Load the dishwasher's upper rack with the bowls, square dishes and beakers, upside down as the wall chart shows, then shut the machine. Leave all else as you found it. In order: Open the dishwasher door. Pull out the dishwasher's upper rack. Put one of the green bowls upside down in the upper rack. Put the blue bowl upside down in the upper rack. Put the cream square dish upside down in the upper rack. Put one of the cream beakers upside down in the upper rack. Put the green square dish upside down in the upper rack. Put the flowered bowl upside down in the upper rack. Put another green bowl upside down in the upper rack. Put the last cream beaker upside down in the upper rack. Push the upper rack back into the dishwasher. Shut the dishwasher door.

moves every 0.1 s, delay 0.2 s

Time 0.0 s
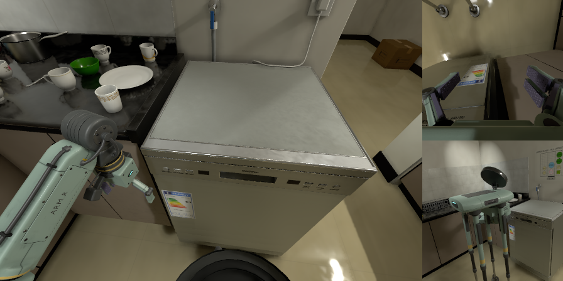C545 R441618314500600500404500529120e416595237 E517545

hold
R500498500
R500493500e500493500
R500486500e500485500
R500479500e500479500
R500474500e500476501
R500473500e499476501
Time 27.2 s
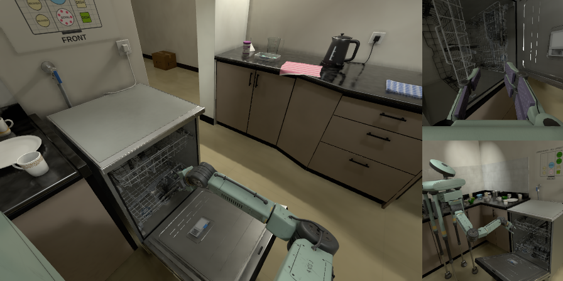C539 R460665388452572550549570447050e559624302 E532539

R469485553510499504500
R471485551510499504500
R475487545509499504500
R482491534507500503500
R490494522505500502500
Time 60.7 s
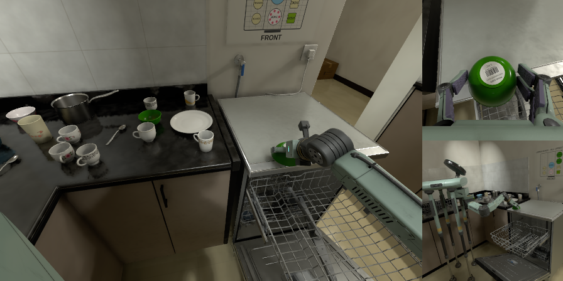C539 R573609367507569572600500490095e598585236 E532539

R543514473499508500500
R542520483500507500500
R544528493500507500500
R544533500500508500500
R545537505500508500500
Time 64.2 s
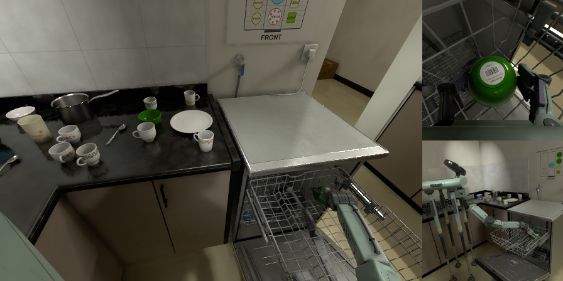C539 R640688381536569563587500450095e585621262 E532539

hold
R500500500500500500514
hold
hold
hold
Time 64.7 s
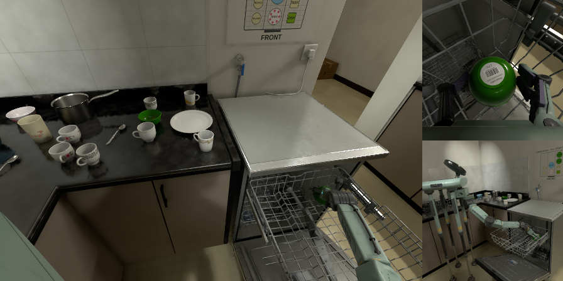C539 R640688381536569563587500450100e585621262 E532539

hold
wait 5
R499499500
R499497499
R499492498
R498485496
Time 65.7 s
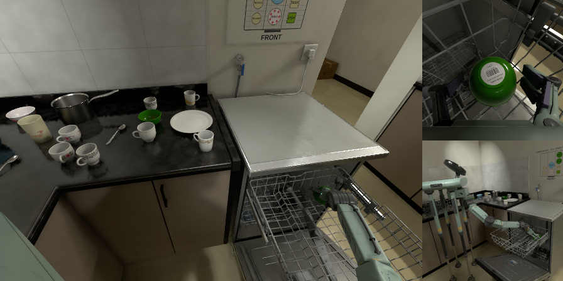C539 R640688381536569563587500450109e586621262 E532539

R498477492
R499469487
R502464480
R505460474
R507459469e511479465
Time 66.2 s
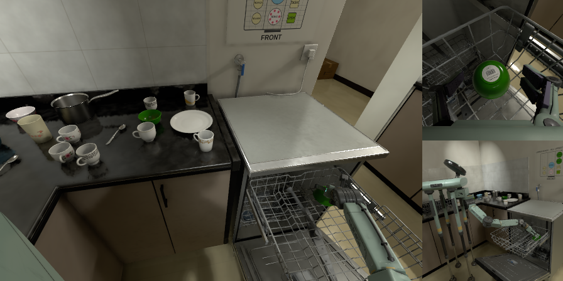C539 R640672374536569563587500450109e589617252 E532539

R509458466
R507456468
R503452474
R498449483
R493447491
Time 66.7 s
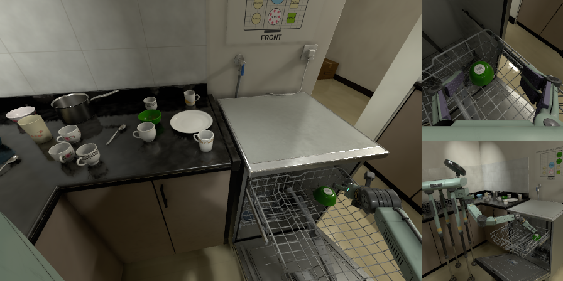C539 R642649358536569563587500450109e594607235 E532539

R488446497
R484446499500499500500
R477454504500498500491
R469465509500497500500
R460475515501495500500e503485507
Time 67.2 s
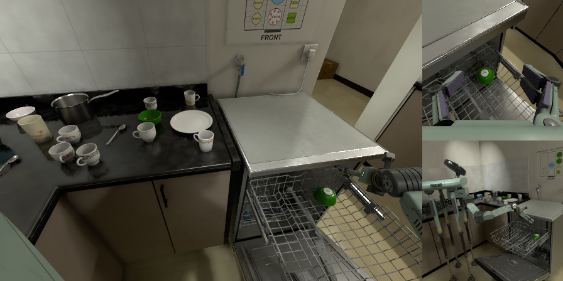C539 R635624357535569563587500451108e596594231 E532539

R453482518501494499500
R448486520501494499500
R446488520502493499500
R446488518502493500500
R445488517502493500500
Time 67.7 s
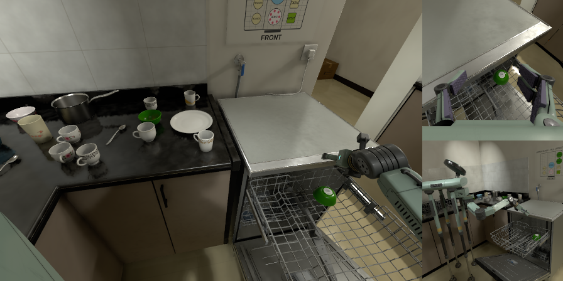C539 R608614367529567568592499461100e597589236 E532539

R446488516502493500500
R446488515501493499500
R445486515502492499500
R446486515502492500500
R446487515502492500500e498490528
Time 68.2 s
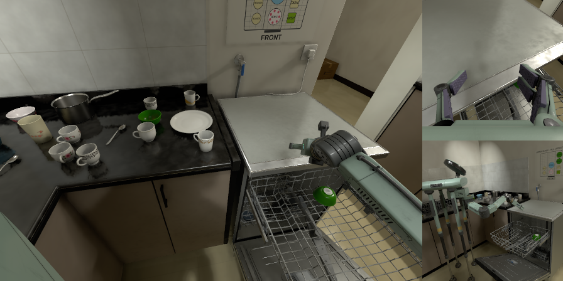C539 R581607375522565573596499472100e598587247 E532539

R446487514502493500500
R445486514502492500500
R445485514502492500500
R445486514502492500500
R444486513502492500500
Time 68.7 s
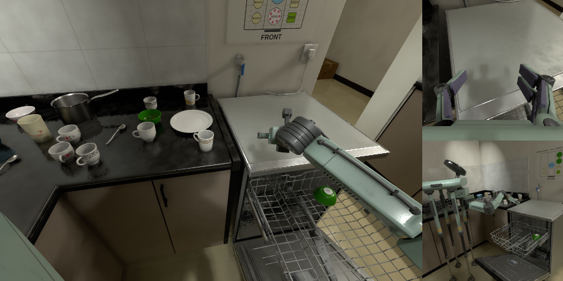C539 R553600382512562578599500486100e596581262 E532539

R447486512502492500500
R452488510502493500500
R462490508502495500500
R473493505501496500500
R484496503501497501500
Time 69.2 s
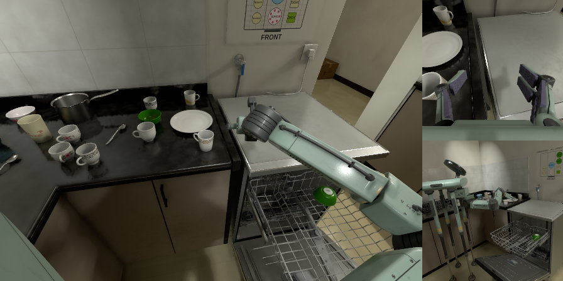C539 R525593389502559581600499499100e590577280 E532539

hold
hold
hold
R500500500 B502501504
B508505517
B516511534
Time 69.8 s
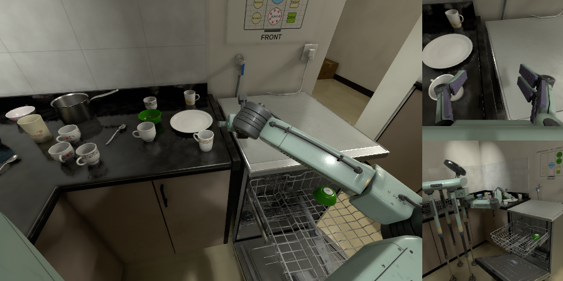C539 R522592389499559581600500501100e589577282 E532539

B523517550
B527521559
B529522562
B527520559
B521515547
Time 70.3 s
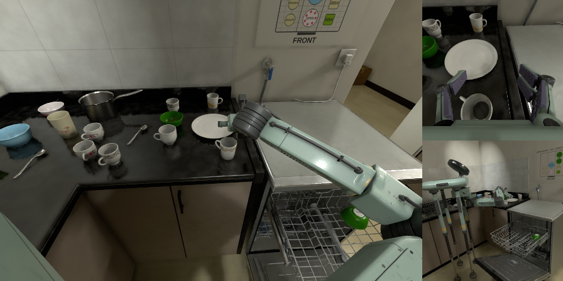C539 R522592389499559581600500501100e589577282 E532539

B515511533
B507505514
B506502512
B512504524
B523508542
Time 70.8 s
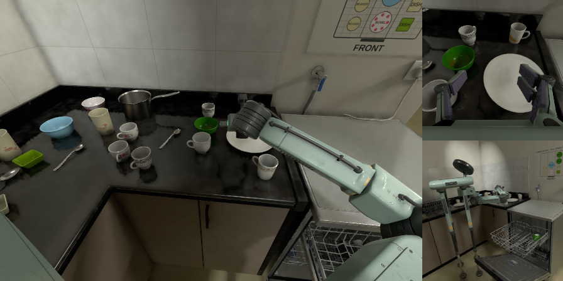C539 R522592389500559581600500500100e589577282 E532539

B531512556
B534513562
B533512561
B528510553
B521508539
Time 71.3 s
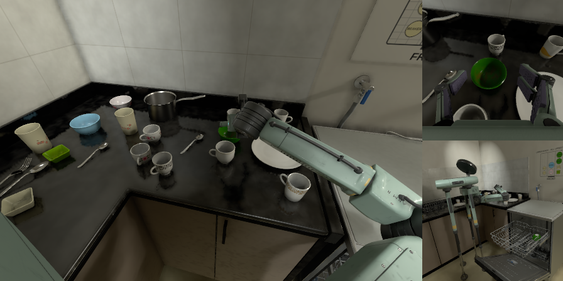C539 R522592389499559581600500501100e588577286 E532539

B511504520
hold
hold
hold
hold
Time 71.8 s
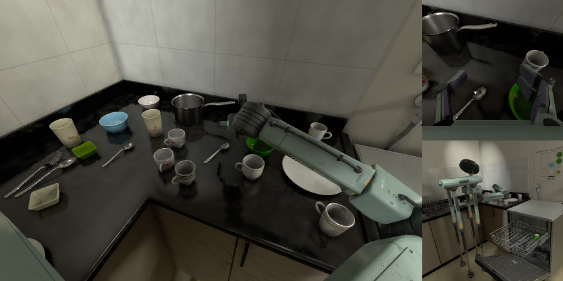C539 R522592389500559581600500500100e589577282 E532539

hold
hold
R494495502500499500520
R487490505501498500500
R477482508502497500500
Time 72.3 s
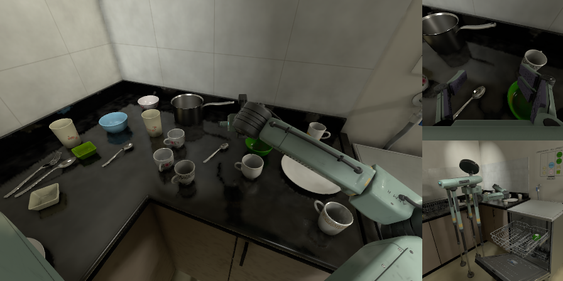C539 R521591390498558581600500502103e589576282 E532539

R469476511502496500500
R460473513502494500500
R454474514503493500500
R449478515503492500500
R446483515503492500500
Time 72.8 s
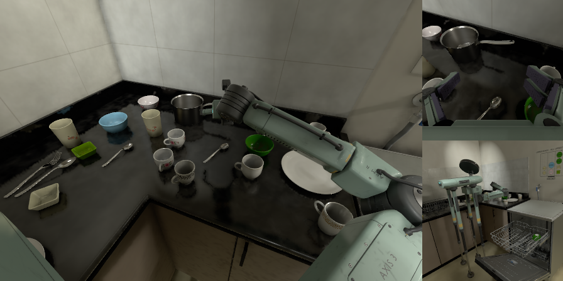C539 R501578396490555583599500511120e581569295 E532539

R444490514503493500500
R444495513504493501500
R443498512504492501500
R442499512503492501500e467497526
R443500511503493501500
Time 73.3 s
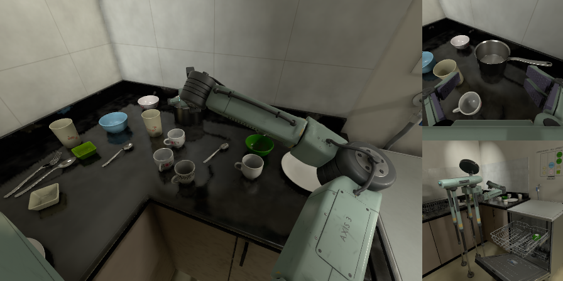C539 R474574403480551584597500524120e564566312 E532539

R443500511503493501500
R442501510503493501500
R443502508503493501500
R443505507503494502500
R444509506503494502500
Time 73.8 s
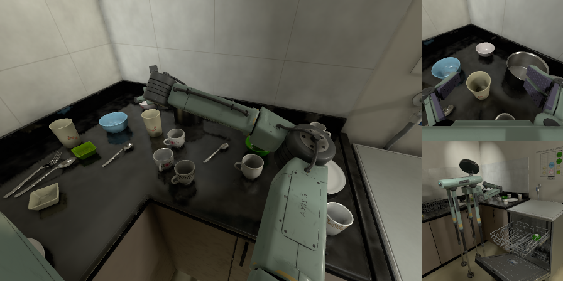C539 R440575409468547582593499537120e544566325 E532539

R445516505502494501500
R446522503502494501500
R449528502502495501500
R454531501502495501500
R458532500502495502500
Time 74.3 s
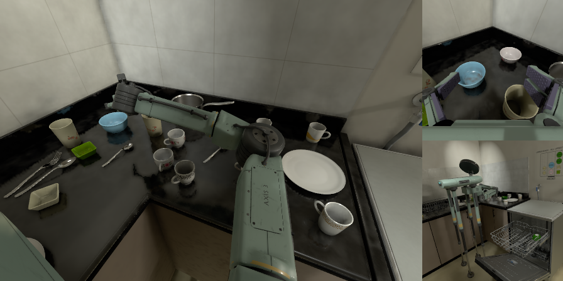C539 R412585411459543580589500546120e523572332 E532539

R465531500502496501500
R475524500
R484516499501498501500
R492508499500499501500
hold
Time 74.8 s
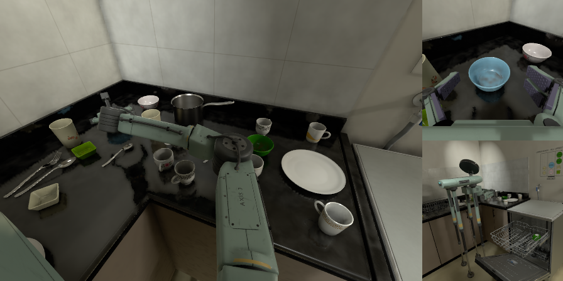C539 R397597411454541579586500551120e511580333 E532539

hold
hold
R498504504
R496510508
R492518512
R489522516
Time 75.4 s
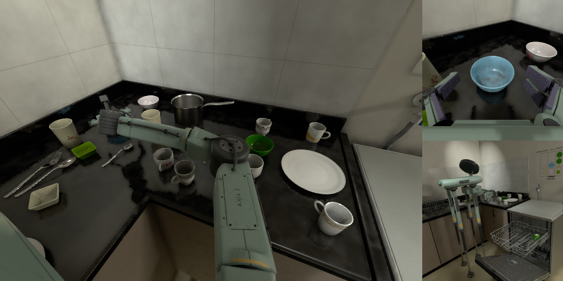C539 R396599412454541579586500551120e509581333 E532539

R487521520
R487517520
R489511517
R492506514501500500489
R495501509
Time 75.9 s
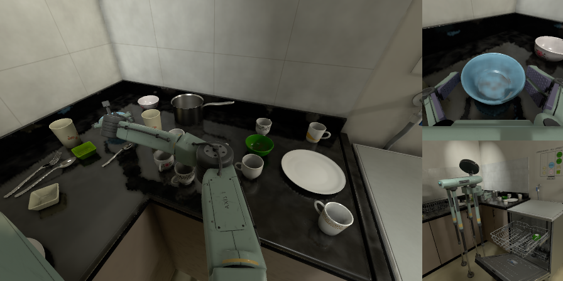C539 R390609422454541579586500551120e499586333 E532539

R497501504500500500500
R499500502
hold
R500500501500500500494
hold
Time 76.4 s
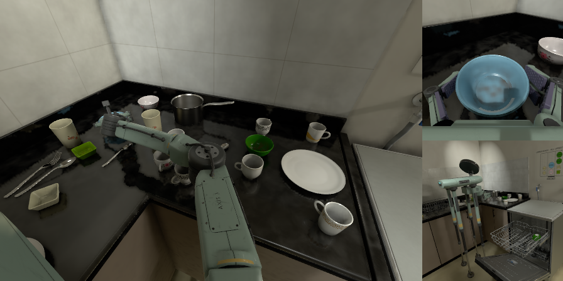C539 R388609425454541579586500551114e496586332 E532539

R500500500
R500498500
R500493500
R500485500e502489500
R500478499e500486501
R500475499e501485500
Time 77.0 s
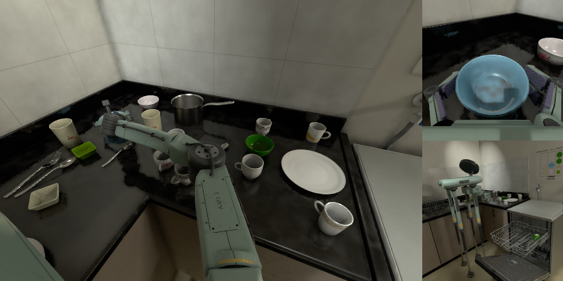C539 R388606425454541579586500551114e496583332 E532539

R500477500e499487501
R500485500e499492500
R500492500e500496500
Re500499500
hold
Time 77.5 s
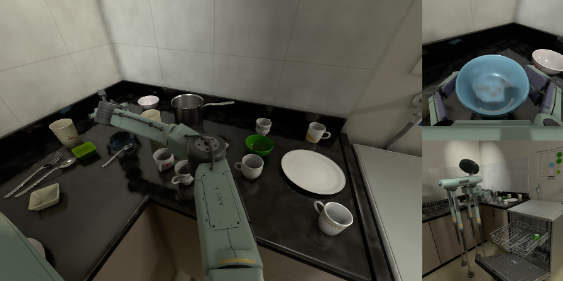C539 R389597424454541579586500551114e496578332 E532539

hold
hold
hold
R499501500
hold
hold
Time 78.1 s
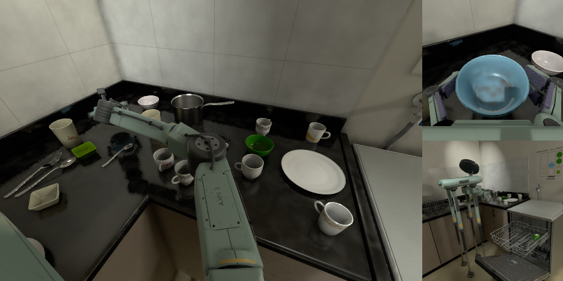C539 R388597424454541579586500551114e496578332 E532539

hold
R506495499
R512488498500501500500
R522478495500502500500
R529471493500502500500
R536465492500503500500
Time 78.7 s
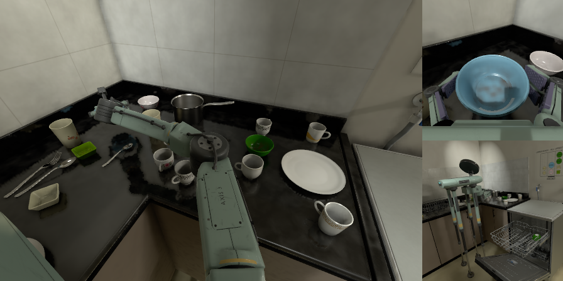C539 R393593423455541580587500549114e501576333 E532539

R541462491499503500500e537476498
R544465489499503500500
R547470487500504500500
R551478485500505500500
R554483484500505500500
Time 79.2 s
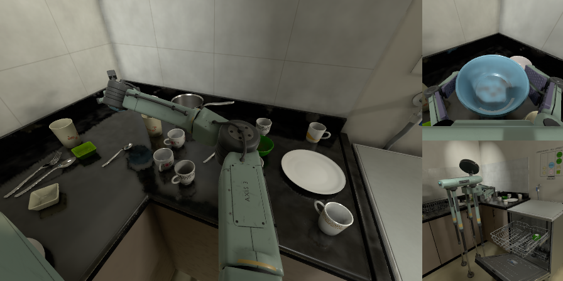C539 R412576419459541581589500545114e521567332 E532539

R555489482499505500500
R555493481499505500500
R555497480500505500500
R556498480500506500500e547496477
R556500480499506499500e544497475
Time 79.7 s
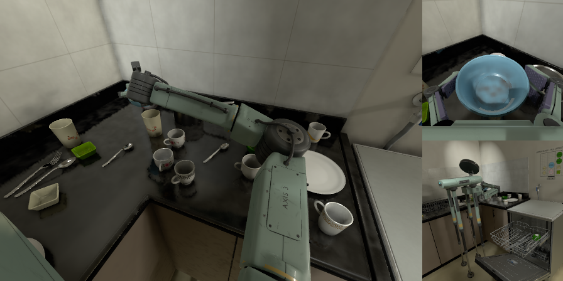C539 R440569409466540585593500537114e546565324 E532539

R555500480499506499500e541500474
R556500481500507500500
R557500482500507500500
R558500483499508500500
R558501485499508500500
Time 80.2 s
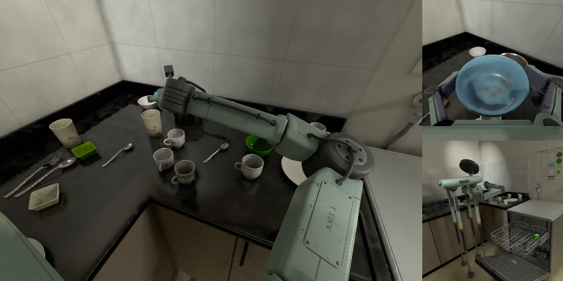C539 R469569398476540588596500527114e568566309 E532539

R558502488500508500500
R557504491500508500500
R556510493499509500500
R556516495499509500500
R549521496500508500500
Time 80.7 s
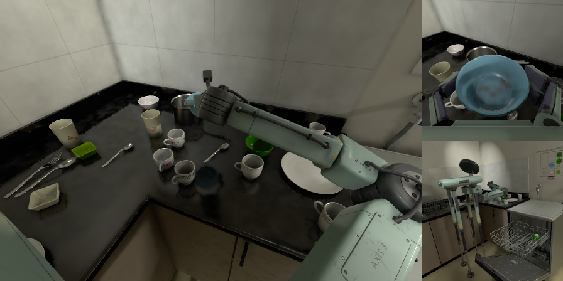C539 R502571391490541591599500511114e584570291 E532539

R540523497500506500500
R528519498500504500500
R518514499500503500500
R509507499
hold
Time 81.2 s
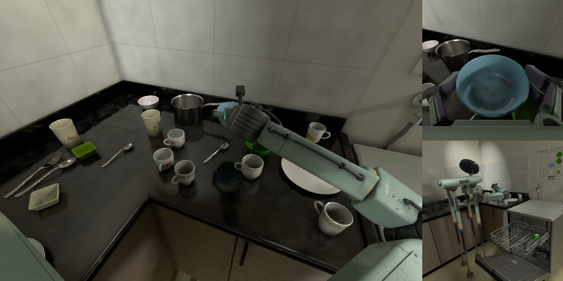C539 R521581390499540591600500501114e591579279 E532539

hold
hold
B496499496
B484496486
B469492473
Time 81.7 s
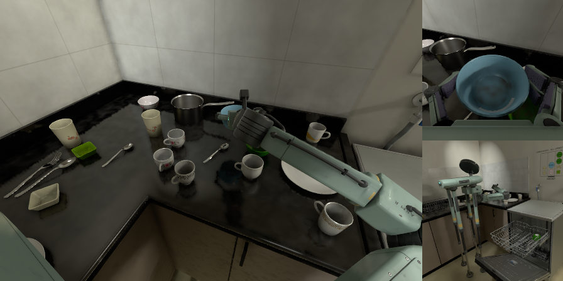C539 R522582389499541591600500501114e591579278 E532539

B455489461
B449488456
B449488456
B458490463
B473494476
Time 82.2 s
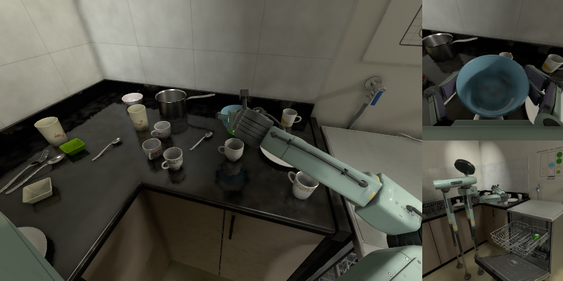C539 R522582389499540592600500501114e591579279 E532539

R500503503 B487497488
B490496490
B479490479
B464483465
B454478456
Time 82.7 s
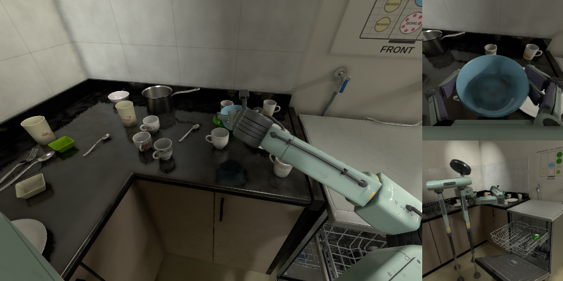C540 R522583389499541591600500501114e591579277 E532539

B452478455
B457481461
B469486472
B485493486
hold
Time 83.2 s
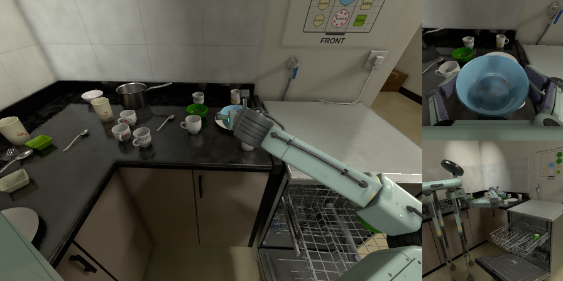C539 R522582390499540592600500501114e591579279 E532539

hold
hold
hold
hold
hold
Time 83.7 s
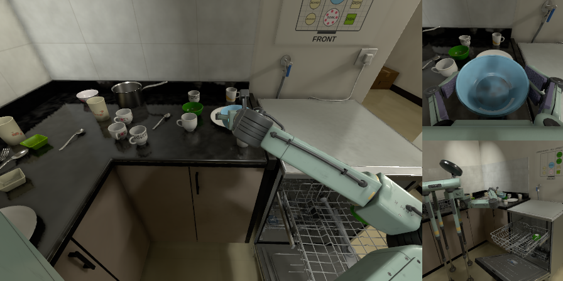C539 R522582390499540591600500501114e591579279 E532539

R504501499501502505500
R509502498502505511500
R517505497503509519500
R524507496504512527500
R529509495505515533500
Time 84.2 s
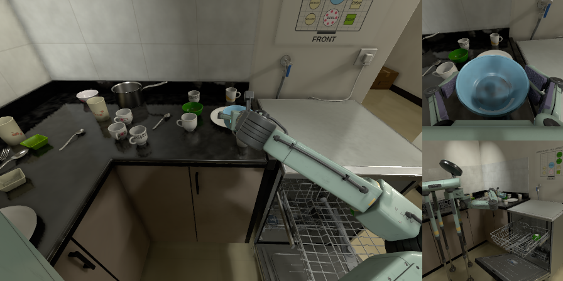C539 R526583389500538592599516494114e592586276 E532539

R532510495506516537500
R532510494507516539500
R533510494507515540500
R534510493507514540500
R533509493508514539500
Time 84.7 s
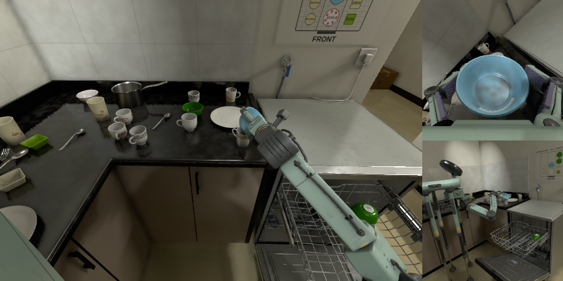C539 R542588386503529596562575476114e586618265 E532539

R534510493508513540500
R533509494508512539500
R534507494509511541500
R533505494509510540500
R535503493510509541500
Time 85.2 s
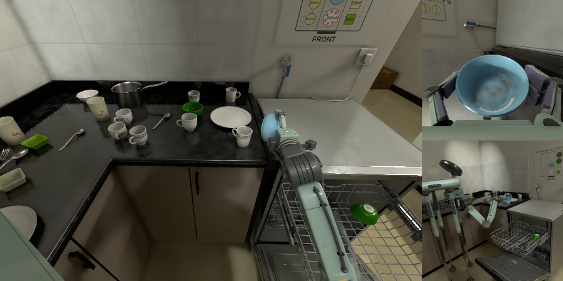C539 R560593382507518598489598483114e570643257 E532539

R535502493510508540500
R535503494510507540500
R535505494510506540500
R536510493511505541500
R535514492512504540500
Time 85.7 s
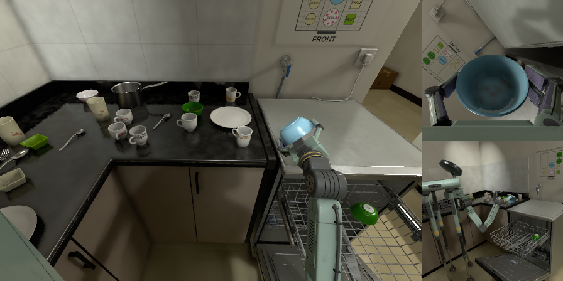C539 R580595378512506599419558506114e556655256 E532539

R533519492511504537500
R528522493509503531500
R521524495507502522500
R513524497504501513500
R506523499502501506500
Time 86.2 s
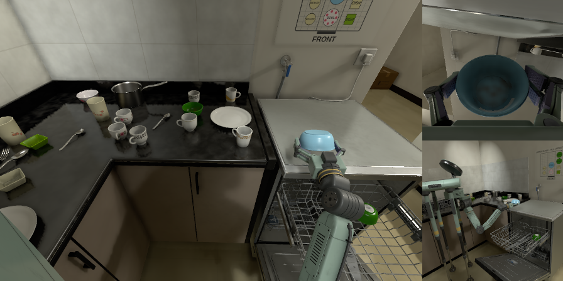C539 R595606375516497599401504516114e545661254 E532539

R502521499
R500515500500500500500
R500510500
hold
R500502500
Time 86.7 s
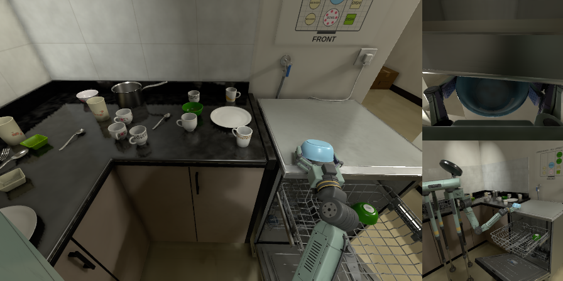C539 R596615374517496599401500517114e539663252 E532539

hold
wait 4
R499499501
hold
hold
R500500500
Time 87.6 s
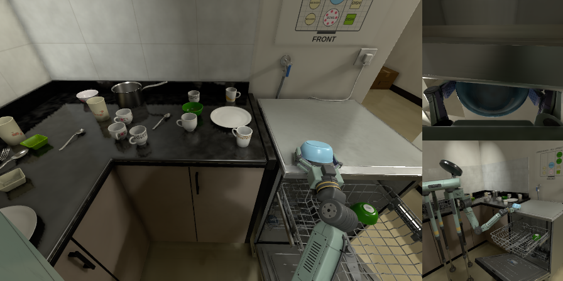C539 R596615375517497599401500517114e539663252 E532539

hold
R500500500500500500510
hold
hold
hold
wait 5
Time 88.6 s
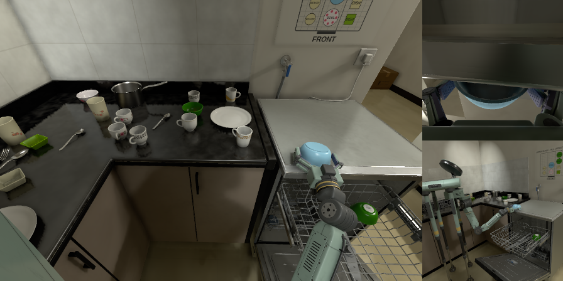C539 R596615375517496599401500517120e539663252 E532539

hold
hold
hold
R500500499
R500497495499500498500
R499494489497500495500e502500495
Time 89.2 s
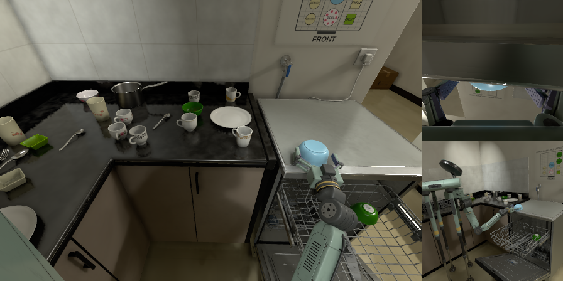C539 R596615375517496599401500517120e539663252 E532539

R497489481495500491500e501501492
R496485474494501487500e499501492
R494482471492500481500
R495482472489499476500
R496484478486497470500
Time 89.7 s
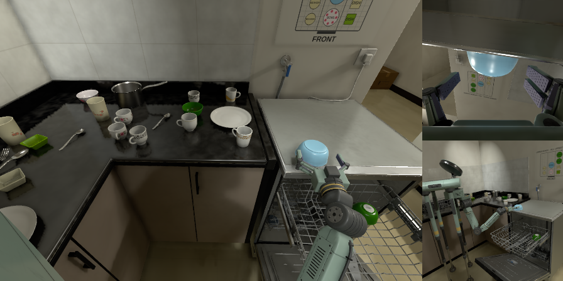C539 R594608364517502598404522516120e539664249 E532539

R497486485484495465500
R498488492482493461500
R498490496480492459500e545476491
R499491497480492459500
R499491497479491457500
